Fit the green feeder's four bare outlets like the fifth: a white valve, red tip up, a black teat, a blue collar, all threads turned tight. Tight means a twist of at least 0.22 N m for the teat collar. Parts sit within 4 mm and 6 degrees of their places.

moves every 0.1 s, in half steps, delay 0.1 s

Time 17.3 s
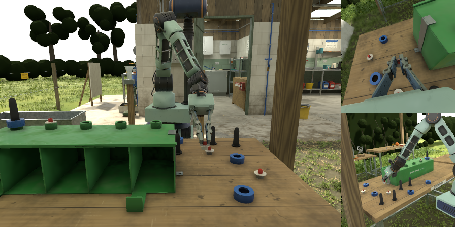C512 R526560432497564423400500504012e493450534

R417390496500526500500
R402406496500528502500
R384428496500528502500
R372450498502526500500
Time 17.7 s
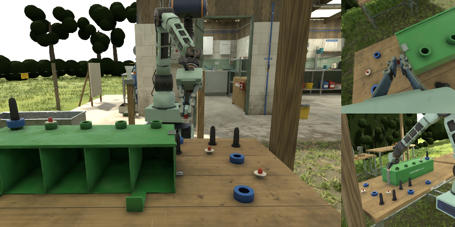C512 R508537432483564425403500522012e492442551

R364470497500526500500
R362486498500526500500
R362498498500526500500
R358502498500528502500
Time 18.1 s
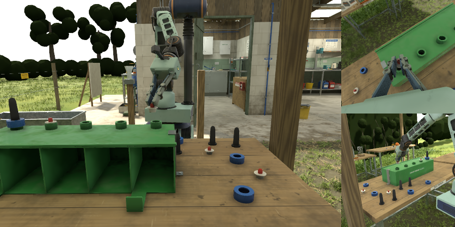C512 R479529432469564430409500541012e488441556

R360508498500528502500
R364512497500526500500
R368514499498524500500
R379514501498522502500
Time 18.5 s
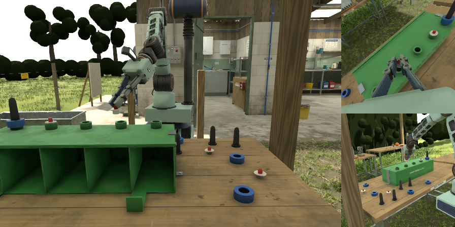C512 R453530431457565437417500556012e483442552

R409510499500516502500
R435506499500510500500
R466502501500506500500
hold
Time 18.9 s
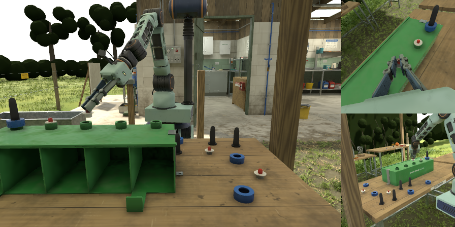C512 R429533431449565444426500567012e478445547

hold
hold
R500520500
R500536498e492508485
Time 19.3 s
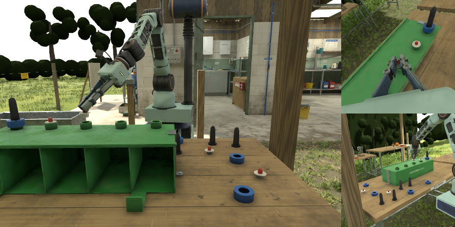C512 R427533432447564444427500568012e478445546

R500536498
R498524500
hold
R500510500
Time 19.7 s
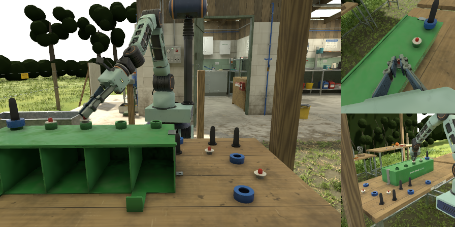C512 R426538431447564444427500568012e477446543

hold
hold
R498518502490500489500
R497528505483500480500
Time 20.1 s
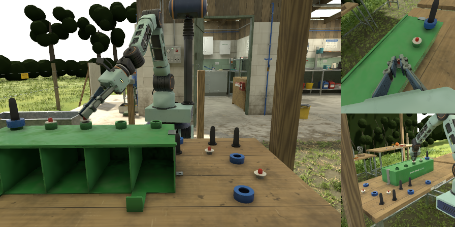C512 R426539431448563443427501568012e477446543

R500530502497500492500
R506528497518500514500
R507524495528500526500
R505526495525500523500
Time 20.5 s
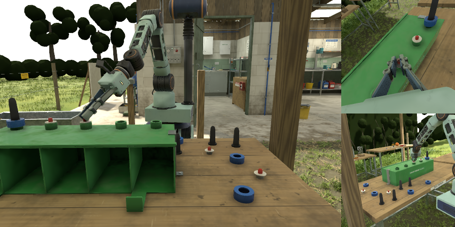C512 R427541431446563444427499569012e477446543

R498524500501498496500
R495524505480496471500
R496524503487498478500
R500522500506502499500
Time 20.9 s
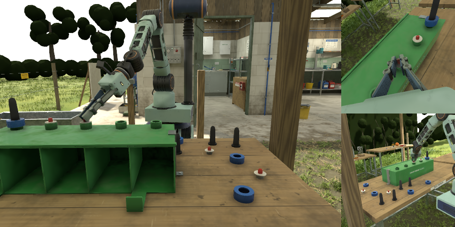C512 R426541432450562440426505567012e478447542

R502522500511502506500
hold
hold
R500510500504500497518
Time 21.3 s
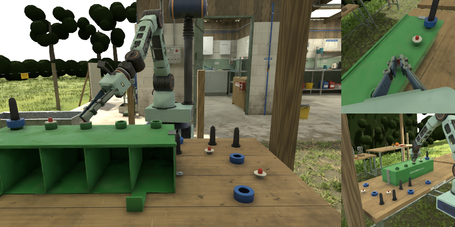C512 R427541431446562443427500568012e478447542

R500500500
R500496500
R498496500
hold
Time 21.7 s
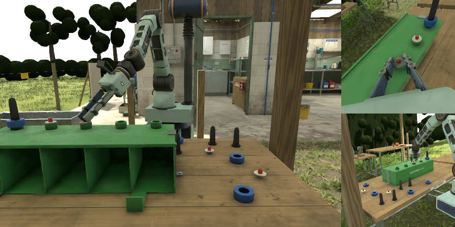C512 R427541431447564444427499568030e478447542

hold
hold
hold
R524492513500500500504
R554484523500498500500
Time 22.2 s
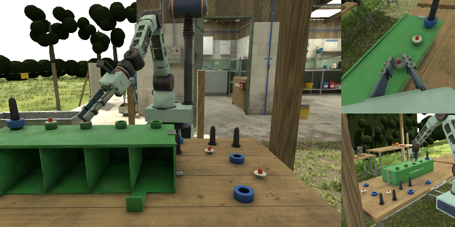C512 R427541432447564444427500568030e478447542

R589474515500492500500
R613472500500486500500
R629476485500478500500
R636484476500472502500
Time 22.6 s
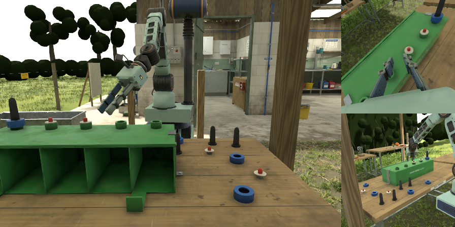C512 R448535433452563439422500562034e483443549

R635494472498472502500
R636500474498472500500
R640506476498472500500
R636512476498472500500
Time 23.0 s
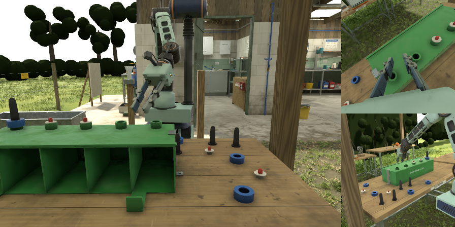C512 R477534428465562430411499545034e488443550

R638522478498470500500
R636528478498470498500
R634534479498470498500
R635540481498470500500
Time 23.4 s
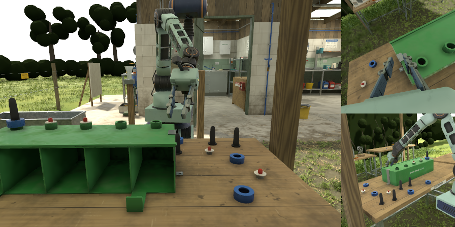C512 R503538423478561424404500528034e492445544

R633548483498470500500
R629552483498472498500
R627558486498472498500
R622560489496472501500
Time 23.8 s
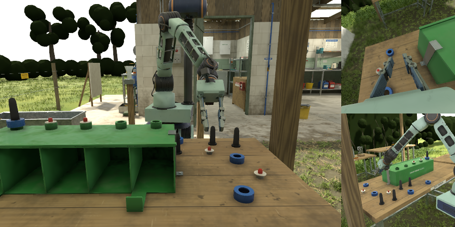C512 R535550419496560420400500504034e499451534

R614564492498472500500
R602562491498474498500e518550445
R577548491498480498500
R553536492498488498500
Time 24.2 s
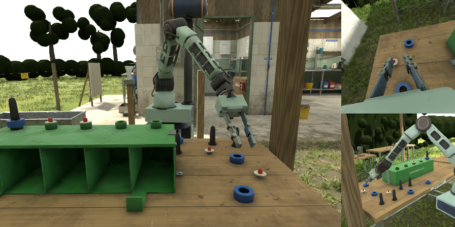C512 R559563417512559420401499485034e506461522

R528518496
hold
hold
hold
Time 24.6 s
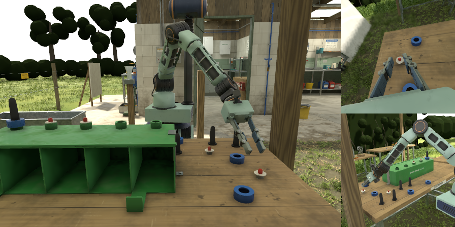C512 R564566416515558420402500482034e508466518

R504520483
R506540469500500500491
R507548465
R506540469
